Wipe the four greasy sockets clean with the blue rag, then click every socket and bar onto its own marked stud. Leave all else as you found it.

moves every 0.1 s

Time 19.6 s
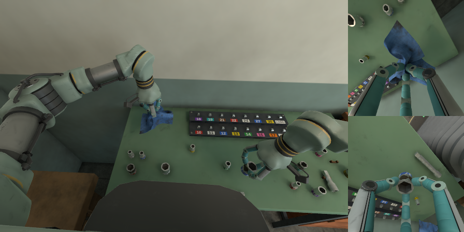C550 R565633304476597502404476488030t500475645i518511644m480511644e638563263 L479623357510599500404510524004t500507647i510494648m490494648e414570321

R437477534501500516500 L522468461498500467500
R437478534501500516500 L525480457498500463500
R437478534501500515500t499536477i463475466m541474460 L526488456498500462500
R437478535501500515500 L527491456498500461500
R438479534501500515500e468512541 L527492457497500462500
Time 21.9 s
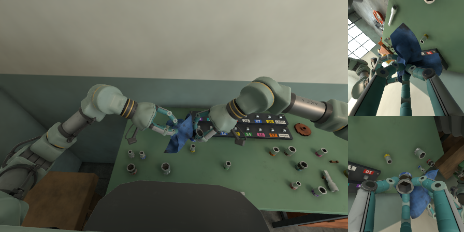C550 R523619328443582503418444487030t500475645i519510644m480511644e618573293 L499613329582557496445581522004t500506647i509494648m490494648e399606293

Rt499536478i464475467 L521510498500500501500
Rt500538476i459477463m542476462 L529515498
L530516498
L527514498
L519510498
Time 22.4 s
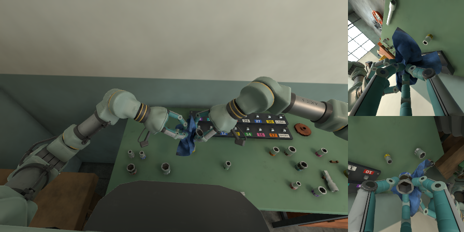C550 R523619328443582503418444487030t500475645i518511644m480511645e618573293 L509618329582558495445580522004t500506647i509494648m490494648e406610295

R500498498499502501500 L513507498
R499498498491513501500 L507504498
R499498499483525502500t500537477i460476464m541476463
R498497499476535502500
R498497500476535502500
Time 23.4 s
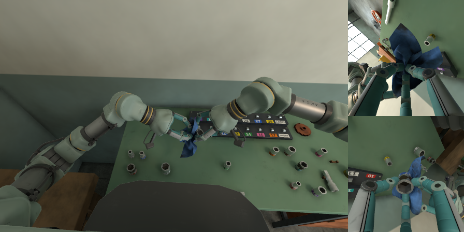C550 R523619328443582503418444488030t500475645i518511644m480511645e618573292 L512620329582558496445580522004t500506647i509493648m491494648e409611295

R498497498542440498500 L500499498
R497497498542440499500
R497497497542440499500 L500499499
R497497497542440499500e500486504
R497497497542439498500t500537477i461477465 L500499500
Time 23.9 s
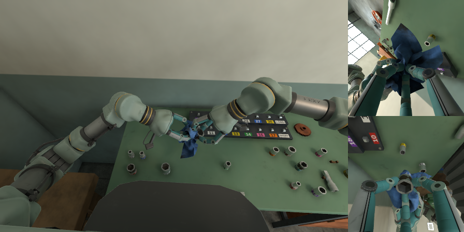C550 R523620329443582504461477411030t500475645i518511644m480510645e619569293 L512620328582558495445580522004t500506647i509494648m491494648e409611295

R497497497542439498500
R496497497542439498500
R496498496541440498500
R497497498542440498500i461477465m541477464
R497497497542440498500 L501499499
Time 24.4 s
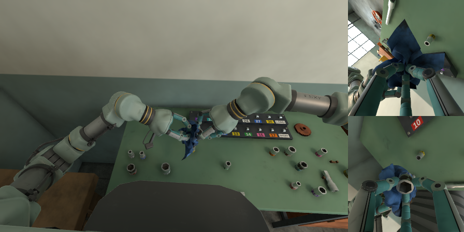C550 R523620328443582504540531414030t500475645i518511644m480511645e619564294 L512620329582558495445580522003t500506647i509493648m491494648e409611295

R497497497542439499500
R497497498542439499500
R497497497541439499500t500535478i462476466m540476465
R497497498542440498500e498489504
R497497497542440498500t500534480i463476468m540476466
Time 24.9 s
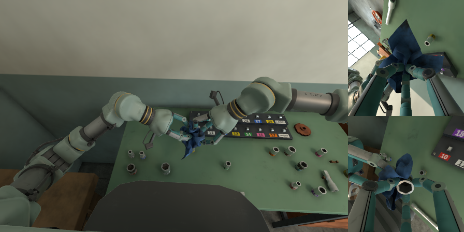C550 R523619328443582503582557496030t500476645i517512644m480512645e619561295 L512620329582558495445580522004t500506647i509494648m491494648e408611295

R497497498542440498500
R497497497542439498500t500533480m540477467
R498498498542439498500i464476469 L501500500
R498497498542440498500t500532481i464477470m539477468
R498498498541440498500
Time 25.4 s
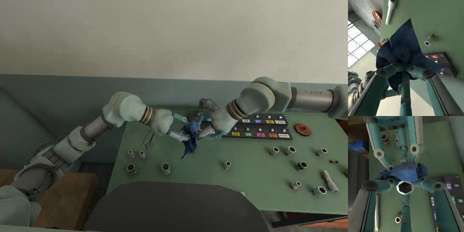C550 R523619329443582504542525587030t500476645i517513644m479512645e618557296 L512620329582558495445580522003t500506647i509494648m491494648e409611295

R498497497541440498500i465477471m539478469 L501500499
R498497498542440498500e496492504
R498497498538445499500 L501500499
R498498498518474500500 L501499499
R498497497495507501500
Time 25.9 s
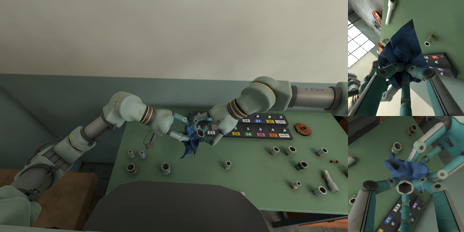C550 R523619329443582504478480596030t500476645i516514644m478511645e618554296 L512620328582558495445580522003t500506647i509493648m491494648e409611295

R498497497476534502500
R498498497467546502500t500531482i467477472m540479470
R498498498464551503500 L500499499
R498498499464552503500
R498497499464552503500e499505500 L499498498
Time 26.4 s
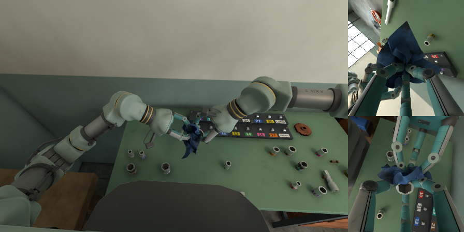C550 R523619328443582503533519592030t500476645i516513644m478511645e619556296 L512620329582558496445580522003t500506647i509494648m491494648e409611296

R498497499464552502500
R498497500464552502500
R498498500466550502500 L499499498
R499498500475537502500 L494496498
R499497500 L488491499
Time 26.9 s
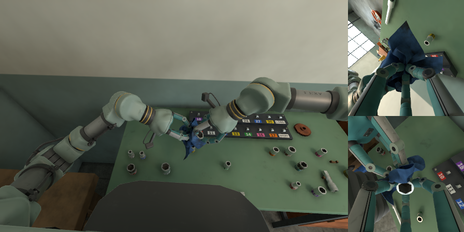C550 R523620328443582503578553535030t500476645i516513644m479512645e619559295 L512620329582558496445580522003t500506647i509494648m491494648e409611295

L477482499
L468476500t500482490i476515484m523514484
L467476500t500488494i483511490m516510490
L473480501
L484488500
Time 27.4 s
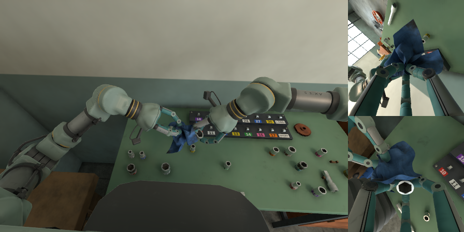C550 R523619328443582503579555527030t500476645i516513644m479512645e619559295 L501613329582558496445580522004t500507647i509494648m490494648e400606294

hold
hold
L500498499
hold
hold
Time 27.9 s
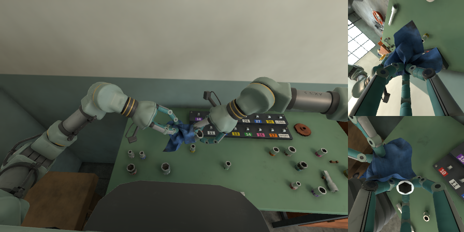C550 R523619328443582503579555527030t500476645i516513644m479512645e619559295 L500612329582558495445580522004t500507647i509494648m490494648e399605294

hold
hold
hold
hold
hold
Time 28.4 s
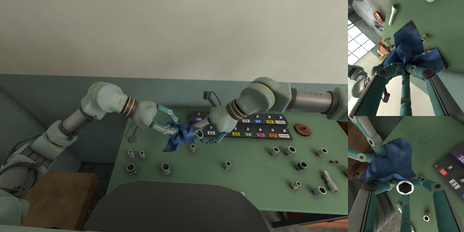C550 R523619328443582503579555527030t500476645i516513644m479512645e619559295 L500612330582558495445580522004t500507647i509494648m490494648e399605294

hold
R503503499499500497500
R507508501499500494500
R514518503499500488500
R520526506499500482500
R525533507498500478500
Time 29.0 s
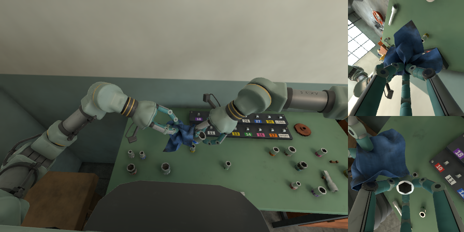C550 R527624329451587502585546526030t500476645i516513644m479512645e617558297 L500612330582558496445580522004t500507647i509494648m490494648e399605294

R527537508498500476500
R529538508497500475500
R529538508498500475500
R528537507498500475500
R526535507498500477500
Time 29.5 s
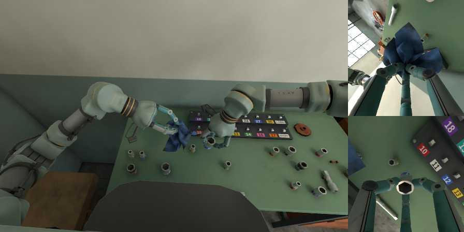C550 R539641333483599499595517525030t500476645i517513644m479512645e608557305 L500612329582558495445580522004t500507647i509494648m490494648e399605294

R519530505499500482500
R512524503499500489500
R506515500500500494500
R503507499
hold
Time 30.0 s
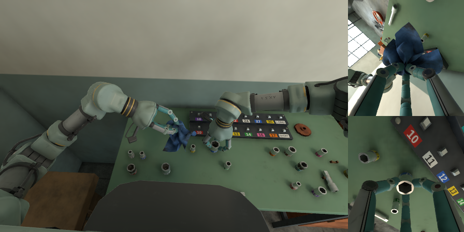C550 R545650334500600497597501525030t500476645i517513644m479512645e601559309 L500612329582558495445580522004t500507647i509494648m490494648e399605294

hold
hold
hold
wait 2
R500500498t500518492i479486487m524486487 L493499499500500502500
R500501498t500502499i498498499m503498499 L483499499500500505500
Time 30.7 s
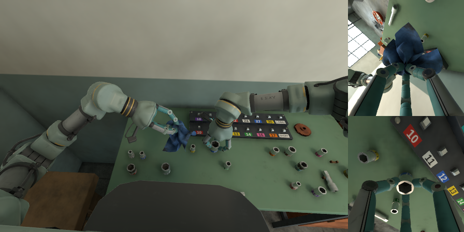C550 R545650334500600497597500525031t500476645i517513644m478512645e601559309 L499612330581558495444580522004t500507647i509494648m490494648e399605294

R500499498t500499500i501500500m499501500 L466500500501500510500
R500496498t500498500i502501500m498501500 L451500501501500514500
R500489499t500497500i502502500m498502500 L440501502501500518500
R499482499t500493500i508504500m494504500 L434501502501500519500
R495479498t500486501i514506501m490506501 L432501502501500520500
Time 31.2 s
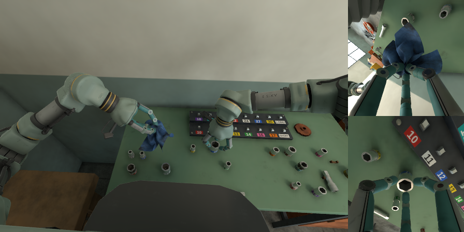C550 R544646334500600497597500525048t500467646i525517645m472516646e602556309 L475613331565575497427564523004t500507647i509494648m490494648e384591291

R489482495t500490501 L431500502501500520500
R474488491 L431501503501500520500
R458493486i504501501m497502500 L431501503501500520500
R444496483 L431502503501501521500
R437497480 L431502503501501521500
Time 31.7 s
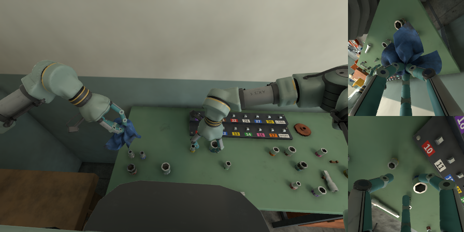C550 R531644330500600497597500525062t500461646i534520646m466519647e594555313 L449614332545589498413544524004t500507647i509494648m490494648e374579287

R434497479501500500500 L432502502501500521500
R434497478 L432501502501500520500
R435497478 L432501502501500520500
R435497478 L433501502501500520500
R436497478 L435502502501500520500
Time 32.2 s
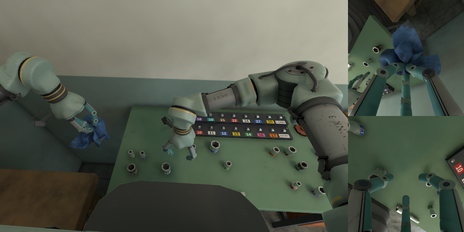C550 R505643322501600498597500525062t500461646i534520647m466519647e573558321 L421616334519598499405518525004t500507647i509494648m490494648e367567280

R435497479501500501500 L438502502501500520500t500486493i482511489m517510489
R435497479 L450501501501500516500t500488493i483510489m516510490
R435497479 L463500500500500512500
R435497478 L480499500500500507500
R436496478
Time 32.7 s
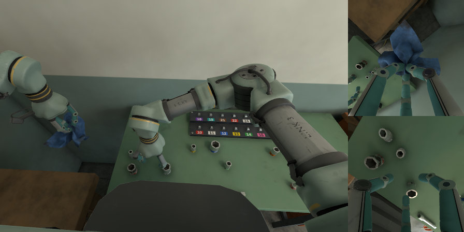C550 R478642314500600499597500525062t500461646i534520647m466519647e547561322 L403617335501600499403501525004t500507647i509494648m490494648e365562276

R438496479 Li483510490
R442497481
R455501485
R470504489501500501500 Lm516509490
R486504494
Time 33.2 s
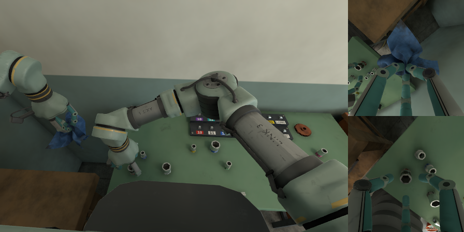C550 R459643309500600499597500525062t500461646i534520647m466519647e527563317 L403617335500600500403500525004t500507647i509494648m490494648e365562277

hold
hold
R501499499
hold
L500499498
hold
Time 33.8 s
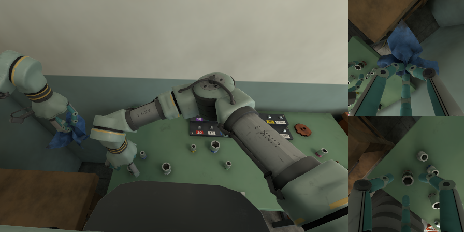C550 R458643308500600500597501525062t500461646i534520647m466519647e525564317 L403617335500600500403500525004t500507647i509494648m490494648e365562277

hold
hold
hold
hold
hold
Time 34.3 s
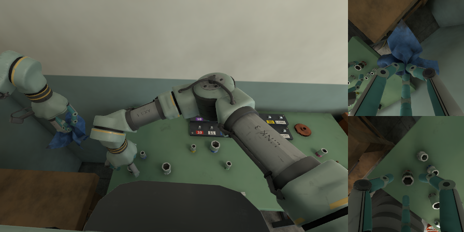C550 R458643308500600500597501525062t500461646i534520647m466519647e525564317 L403617335500600499403500525004t500507647i509494648m490494648e365562276

R502507500t500505500i495497500m505497500
R504514502t500511500i490494500m510494500
R504520502500500499500t500511500i490494500m510494500
R503519501t500511500i490494500m511494500
R501513499t500511500i490494500m510494500
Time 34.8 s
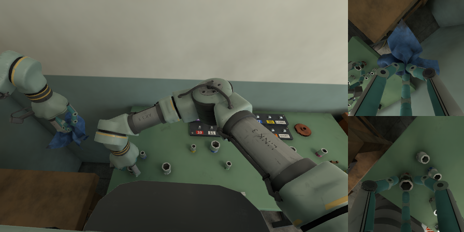C550 R458649309500600499597500525037t500474646i523514647m477513647e525567316 L403617335500600499403500525004t500507647i509494648m490494648e365562276

R501507499501500500500t500510497i487492495m513493495
Rt500502500i498498500m502499500
Rt500505498i493496497m508496497
Rt500516494i480489490m520489490
Rt500525487i469483479m530483479
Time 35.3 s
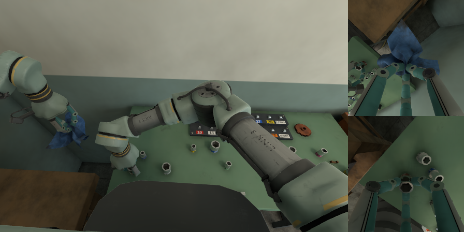C550 R458651309500600500597500525025t500480646i518510646m482510646e525568316 L403617335500600500403500525004t500507647i509494648m490494648e365562277

Rt500523488i471484481m529483481
Rt500520489i473485483m527485483
Rt500519490i475486484m525486484
Rt500518491i476486485m524486485
Rt500517491i477487486m523487486
hold
Rt500517492m523487487
Ri478487487
hold
Rt500516492
R502499499
Ri478488487m522488487
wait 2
R502492499 L509498499500500497500
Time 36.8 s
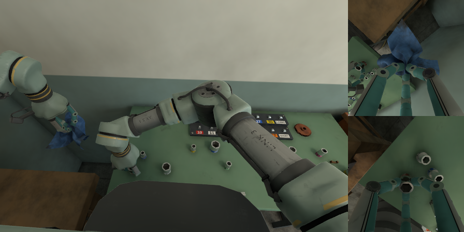C550 R459651309500600500597500525025t500480646i518510646m482510646e525568316 L403617335500600500403500525004t500507647i509494648m490494648e365562277

R503484499500500501500 L518497498500500492500
R509472504500500505500 L535496497500500485500
R517464510501500509500 L549495496500500478500
R528461517501500515500t500518491i477487486m523487486 L561495495499500473500
R536462522501499519500t500520489i474485483m526486483 L567494496499500470500
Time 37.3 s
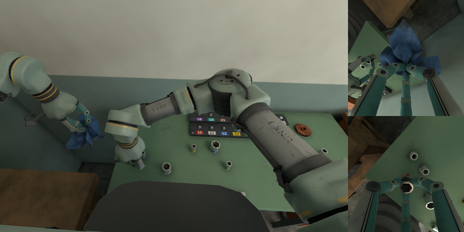C550 R464640313490599501596510525025t500480646i518510646m482510646e535563320 L420616334524597499406524525004t500507647i509494648m490494648e366565277

R541466525501500521500t500522488i471484481m529484481 L569494496498500469500t500485492i481512487m519511488
R542468526501500522500t500523487i470483479m530483479 L568494496498500469500t500483491i478513485m521512486
R542469526501500523500 L568495495498500469500t500481489i476515483m524514483
R541469525501500523500 L567495495499500469500t500479488i473516480m526515481
R540470524501500522500 L567496495499499469500t500478486i471518477m528517478
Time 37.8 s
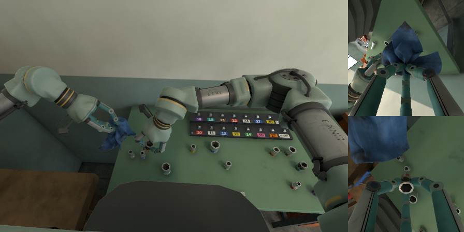C550 R479627323460592502589538526024t500481645i518511646m482510646e569563320 L448614333562578496425561524004t500507647i509494648m491494648e369576279

R538472523501500520500 L564496495499499471500t500477485i470518476m529517477
R531477519501500516500t500523487i470482478m531483479 L552497496499499476500
R523483513501500512500 L539497497499500482500
R512490507501500507500t500524487i469482478m532482478 L522497498t500482490i476515483m523514484
L510498498500500495500t500488494i484511490m516510490
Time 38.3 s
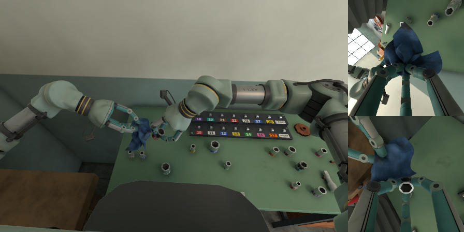C550 R488619330443582503580554526024t500481645i518510646m482510646e590566314 L465613332581558496444580522004t500507647i509494648m491494648e374589279

hold
R501498499
hold
Rt500523487i470482478m531483478
hold
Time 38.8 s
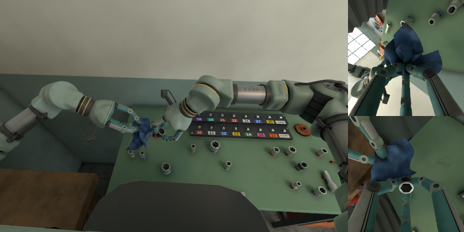C550 R488619330443582504580554526024t500481645i518510646m482510646e591566314 L466612332582557496445580522004t500507647i509494648m490494648e375590279

hold
L503499498
hold
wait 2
L501498499
hold
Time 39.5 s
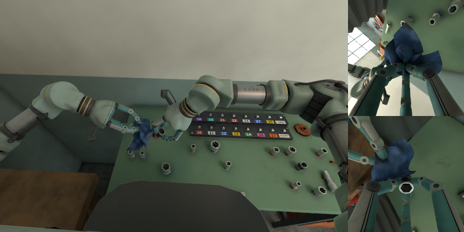C550 R488619330443582504580554526024t500481645i518510646m482510646e591566314 L466613332582557496445580522004t500507647i509494648m490494648e375590279

hold
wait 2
L505502498
L511505498
L521512498
L528517498
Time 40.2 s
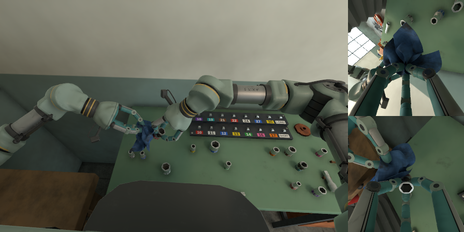C550 R488619330443582504580554526024t500481645i518510646m482510646e591566314 L470615332582557496445580522004t500507647i509494648m490494648e376592280

L529518498
L525516497
L519511498
R501499498502497500500 L514507497
R500499498511483500500 L508503498
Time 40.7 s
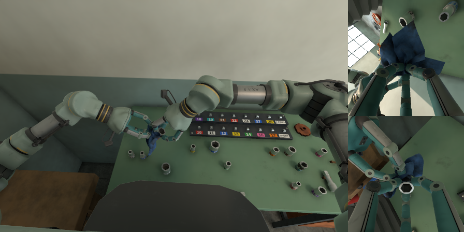C550 R489620330443582503580554527024t500481645i518510646m482511646e591566314 L478621331582557496445580522004t500507647i509494648m490494648e382597283

R500498498522467499500
R499498498532455499500 Lt500485492i480512487m519511488
R499497499536449499500 Lt500483491i478513485m521513486
R499498498537447499500 Lt500481489i475515482m524514483
R499497498537446499500 L502498499t500479487i473516480m526515480
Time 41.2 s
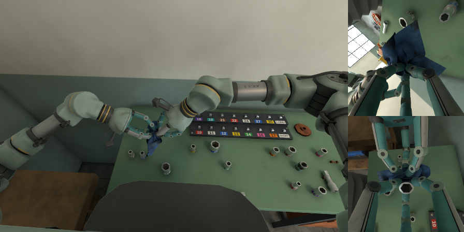C550 R489620331443582503545527585024t500481645i517511646m481510646e590561315 L478621331582557496445580522004t500507647i509494648m491494648e382598283

R499497498537446499500 Lt500478486i471518477m528517478
R499497498537446499500 Lt500477485i470518476m529517477
R499497498538446499500
R499498498534452499500
R499497497514480500500
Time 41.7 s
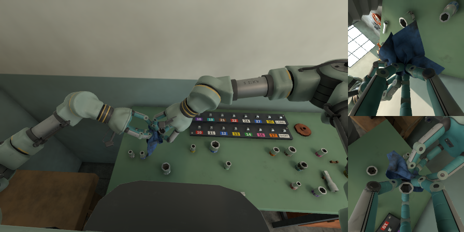C550 R489620331443582503477480595024t500481645i516511646m480509646e589554316 L478621331582557496445580522003t500507647i509494648m491494648e382598283

R499497497490514501500
R499497497471541502500
R499498498462554502500
R500498498459558503500
R500497499459560503500
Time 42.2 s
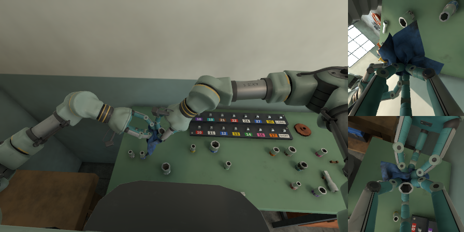C550 R489620330443582503531518593024t500481645i516511646m480509646e590558315 L478621331582557496445580522003t500507647i509494648m491494648e382598283

R500497499459560503500 L503500498
R500497499459560503500
R500497499459560503500
R499497499459560503500
R499497499459560503500
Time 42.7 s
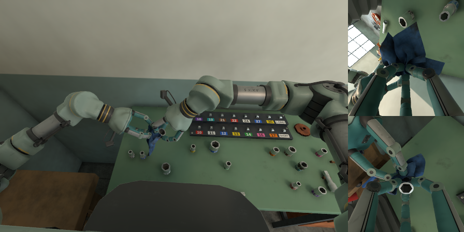C550 R489620330443582503582556510024t500481645i517511646m481510646e591569313 L478621331582557496445580522003t500507647i509494648m491494648e382598283

R499497499459560503500
R499497500459560503500
R499497500459560503500 L504499497
R499497500459560503500
R499497500459560503500
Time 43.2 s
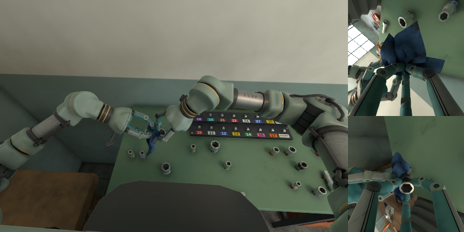C550 R489620330443582503557541429024t500482645i518511646m482511646e590576311 L478621331582558496445580522003t500507647i509494648m491494648e382598283

R499497500459560503500
R499497500459560503500 L503499497
R499497500459560503500
R499497500459560503500
R499496500459560503500 L502499497
